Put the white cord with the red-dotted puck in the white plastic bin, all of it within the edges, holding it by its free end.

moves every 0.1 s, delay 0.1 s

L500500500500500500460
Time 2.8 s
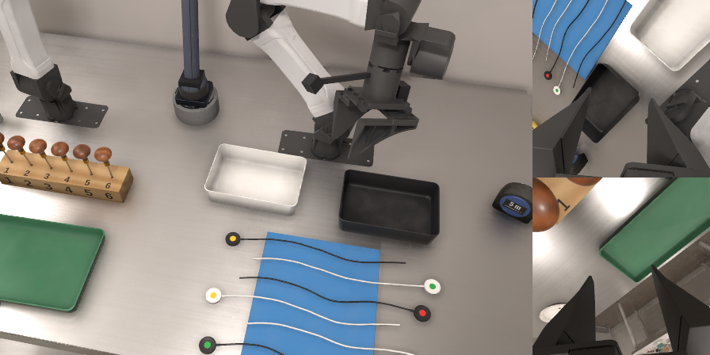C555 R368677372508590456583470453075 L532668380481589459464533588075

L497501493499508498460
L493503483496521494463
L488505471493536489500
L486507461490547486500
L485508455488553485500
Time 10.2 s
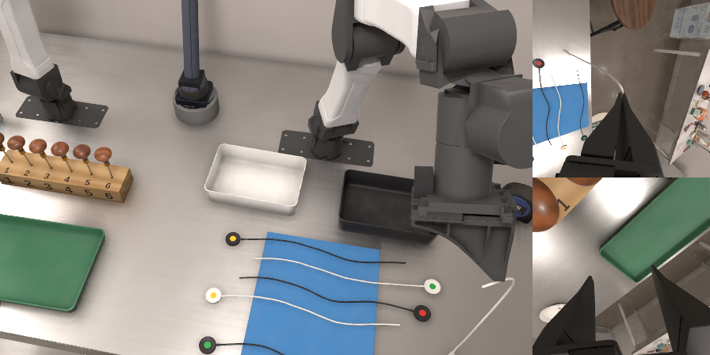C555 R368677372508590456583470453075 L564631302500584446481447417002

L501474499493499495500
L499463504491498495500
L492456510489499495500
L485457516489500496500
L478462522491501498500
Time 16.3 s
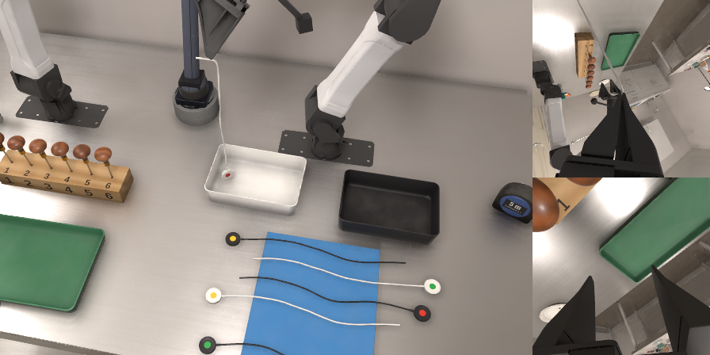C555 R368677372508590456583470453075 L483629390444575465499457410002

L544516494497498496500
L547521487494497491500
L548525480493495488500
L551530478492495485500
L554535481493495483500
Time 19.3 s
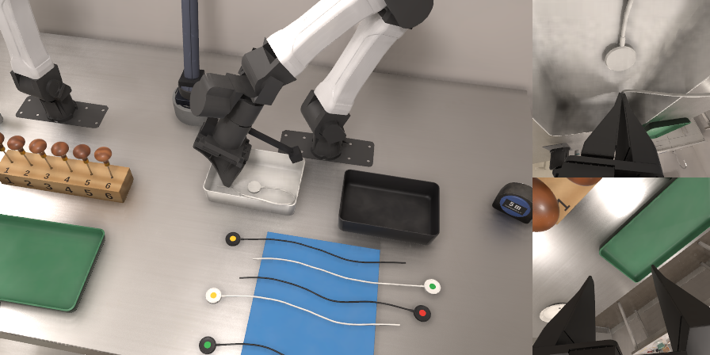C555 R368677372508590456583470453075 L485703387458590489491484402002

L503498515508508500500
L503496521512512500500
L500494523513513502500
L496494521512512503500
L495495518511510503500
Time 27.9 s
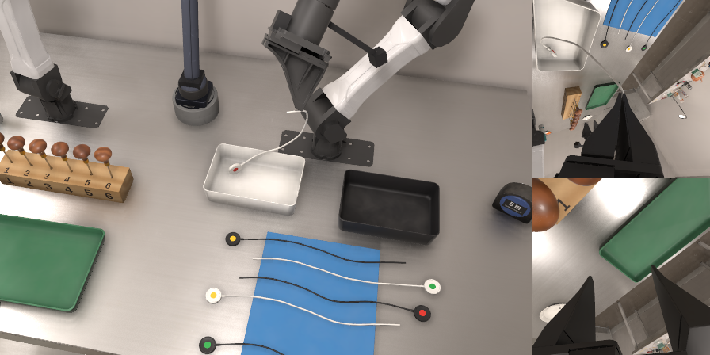C555 R368677372508590456583470453075 L516651385463582456510456411002

L493555520513505496500
L473551521516507500500
L457544514517507503500
L446539507516508504500
L441536499515507504500
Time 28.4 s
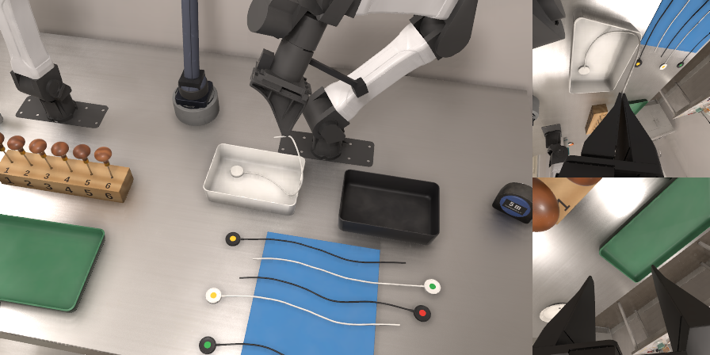C555 R368677372508590456583470453075 L510671391466590473501472404002

L439535494514507504500
L443537490512506504500
L450540489510506503500
L466547493509505502500
L482551498508504502500
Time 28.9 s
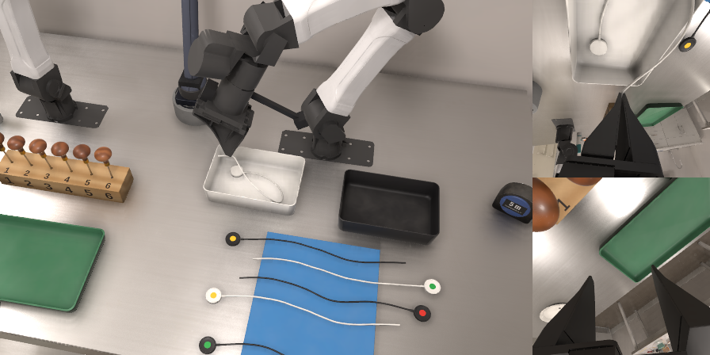C555 R368677372508590456583470453075 L486686387460591491495488401002

L495549503506503501500
L500542505505503501500
L502528503
hold
hold
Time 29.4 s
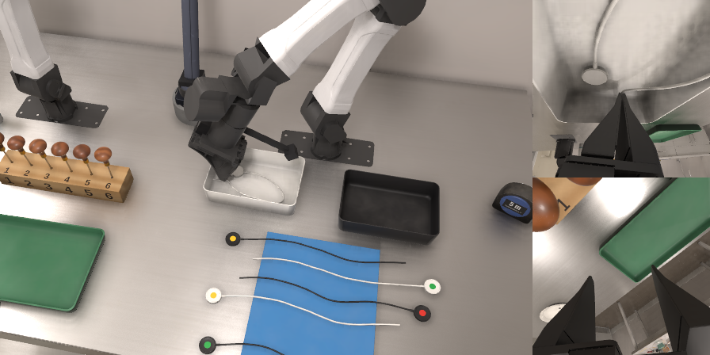C555 R368677372508590456583470453075 L483702388458591499493496400002

hold
hold
hold
hold
L502504500
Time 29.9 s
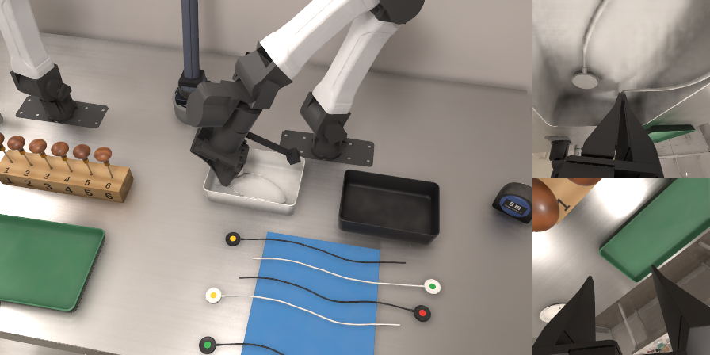C555 R368677372508590456583470453075 L483702388458591499492495400002

hold
L501502499500501499515
L500498495
L499491492
L498480490499501500500
L496469491497501502500
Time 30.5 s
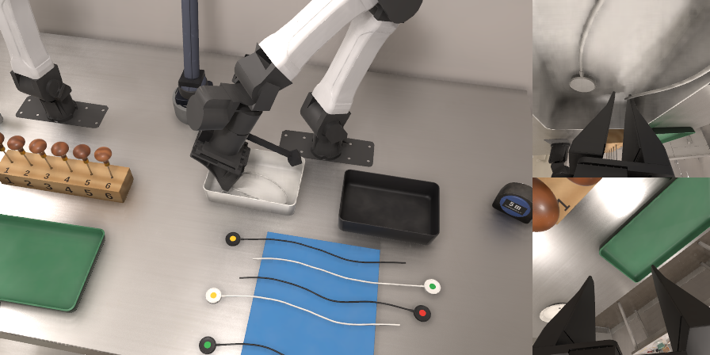C555 R368677372508590456583470453075 L484702387459591499491496400017

L497460496496500502500
L499453499495499502540
L501446500493498502540
L501443501492498502540
L502445501491498502520
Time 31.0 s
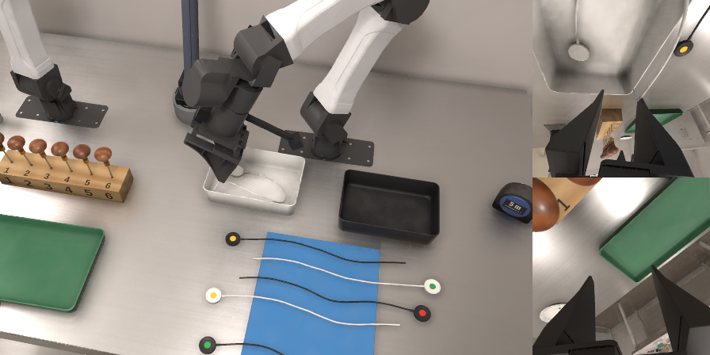C555 R368677372508590456583470453075 L484687385458590494492490401055

L502454501492498502500
L502471501494498501500
hold
hold
L500495500
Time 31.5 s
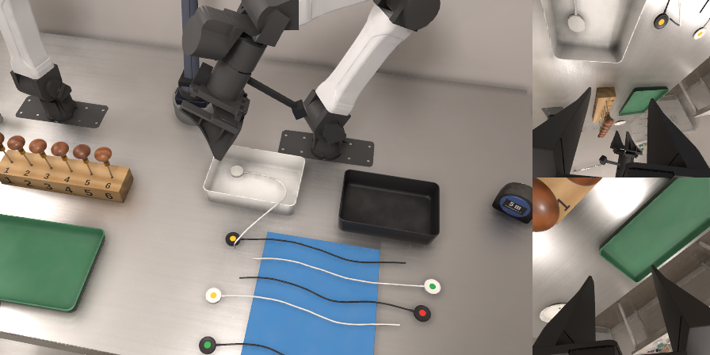C555 R368677372508590456583470453075 L484672386456589485494481402075

hold
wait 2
L505498485503489501460
L511501470507479500460
L516507458511472500460
L518514454512470500480
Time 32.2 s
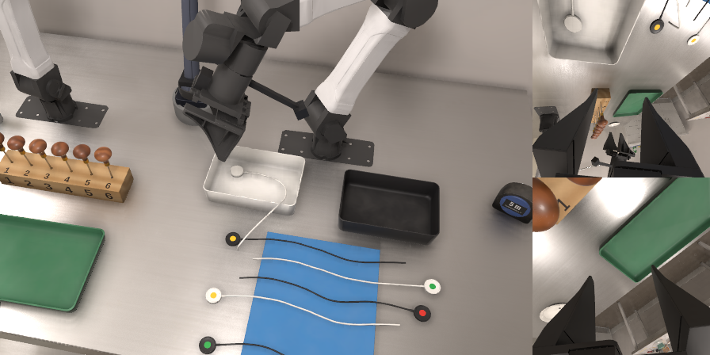C555 R368677372508590456583470453075 L485672382458589483504483401048

L515521454512469500500
L510527454512469501500
L504534456512469501500
L500539459512469501500
L498541467512469501500
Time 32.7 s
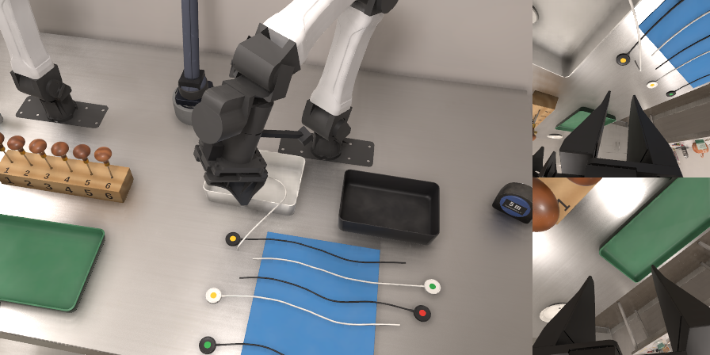C555 R368677372508590456583470453075 L491681363467593483547500412028

L496540475511471501500
L495535483508479501500
L494531489
L496522495
hold
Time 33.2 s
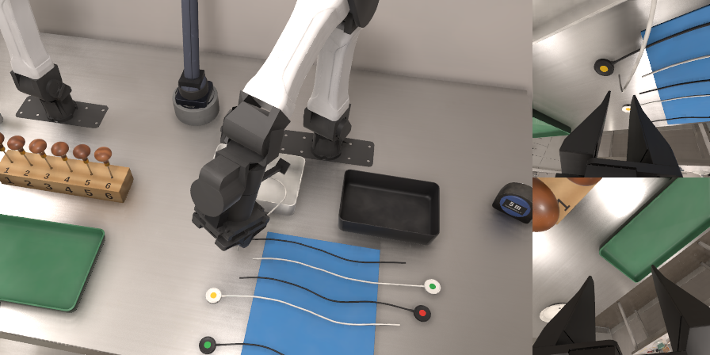C555 R368677372508590456583470453075 L490696353473595484575510434028

hold
L501505501
hold
L502507502504499497500
L502508502507499494500
L502508502510499492500
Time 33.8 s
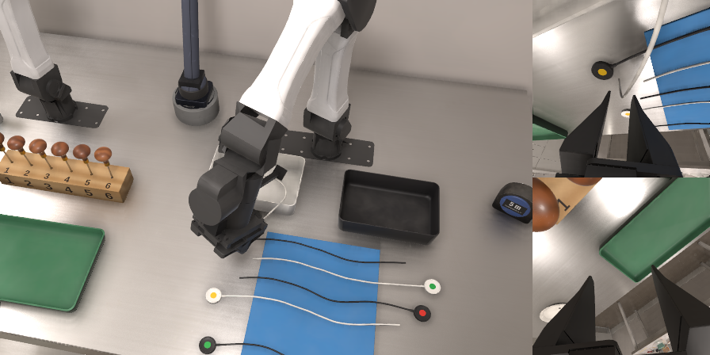C555 R368677372508590456583470453075 L489699352473595485575511435028

L500504499509499492500
L499501498506499494500
L498500498
hold
L498500499501500499478
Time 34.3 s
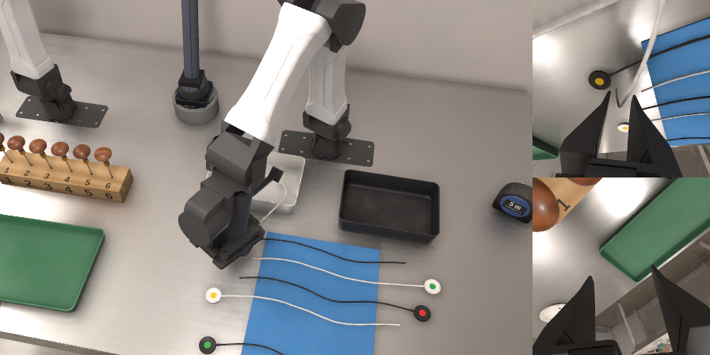C555 R368677372508590456583470453075 L490701353483598495577510437028

hold
hold
L499500499500500500497
hold
L499500499500500500505
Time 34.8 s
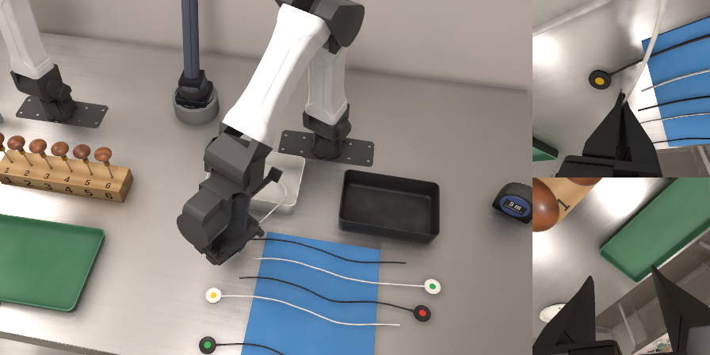C555 R368677372508590456583470453075 L490701353483598496577511437001

hold
hold
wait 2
L494485503497506500500
L489471508495512501500
L484462515493520504500
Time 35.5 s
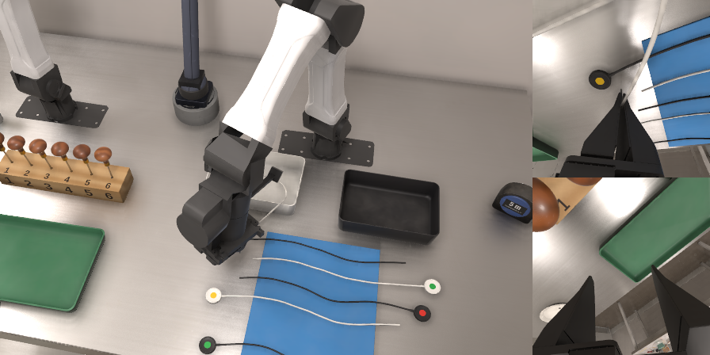C555 R368677372508590456583470453075 L490701353483599496576510436002

L480461521492525507500
L479466529493529509500
L478471536493532511500
L483480545495534513500
L491490553497535514500
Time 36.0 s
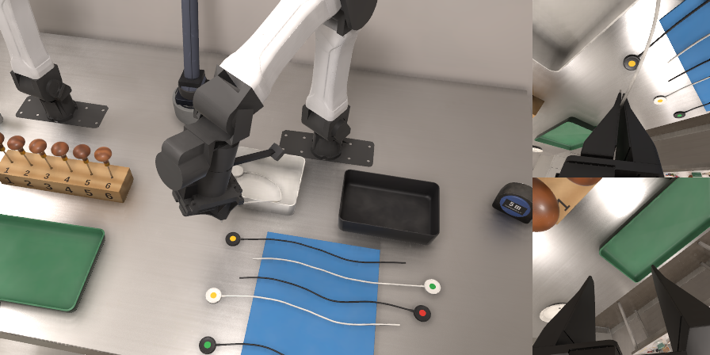C555 R368677372508590456583470453075 L482687363472596495548509413002

L498500554500532514500
L502506550503528515500
L504514539507521514500
L504521529510516513500
L501525517512511510500
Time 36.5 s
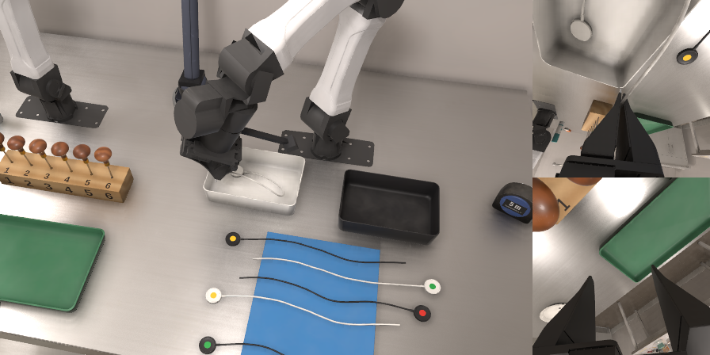C555 R368677372508590456583470453075 L481687383455588512504515401002

L500525506513507508500
L498523499512505506500
L499521497511504504500
L500515498
hold
